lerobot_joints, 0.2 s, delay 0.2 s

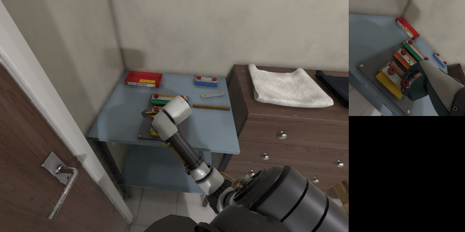R joints 9 18 118 -2 -93 35, 448 -351 59, 1 1 -100, 84 -54 1, 18, tips 15 30 124, 24 62 125, 5 62 125, -9 41 58, -21 40 52. Torso joints 358. Base. Head -39 44. Camera 68 -56 611, 53 -45 -71, -63 -77 2
{"j1.pos": 8.8, "j2.pos": 18.0, "j3.pos": 117.9, "j4.pos": -2.5, "j5.pos": -93.3, "j6.pos": 34.8, "grip.pos": 19, "thumb_x.pos": 14.9, "thumb_y.pos": 29.5, "thumb_z.pos": 123.9, "index_x.pos": 24.1, "index_y.pos": 62.5, "index_z.pos": 125.5, "middle_x.pos": 5.5, "middle_y.pos": 62.4, "middle_z.pos": 124.8, "ring_x.pos": -9.4, "ring_y.pos": 40.8, "ring_z.pos": 57.8, "little_x.pos": -21.3, "little_y.pos": 40.1, "little_z.pos": 52.3, "t1.pos": 357.7, "forward.pos": 0.0, "left.pos": 0.0, "turn_left.pos": 0.0, "pan.pos": -39.4, "tilt.pos": 44.2}

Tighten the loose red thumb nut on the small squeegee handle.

{"j1.pos": 21.6, "j2.pos": 3.3, "j3.pos": 99.5, "j4.pos": -35.5, "j5.pos": -109.1, "j6.pos": 66.5, "grip.pos": 3, "thumb_x.pos": 17.4, "thumb_y.pos": 48.6, "thumb_z.pos": 117.9, "index_x.pos": 22.1, "index_y.pos": 52.2, "index_z.pos": 122.3, "middle_x.pos": 5.4, "middle_y.pos": 54.3, "middle_z.pos": 121.6, "ring_x.pos": -10.1, "ring_y.pos": 43.4, "ring_z.pos": 55.5, "little_x.pos": -21.6, "little_y.pos": 41.9, "little_z.pos": 50.6, "t1.pos": 357.8, "forward.pos": 0.0, "left.pos": 0.1, "turn_left.pos": 0.0, "pan.pos": -39.3, "tilt.pos": 44.2}
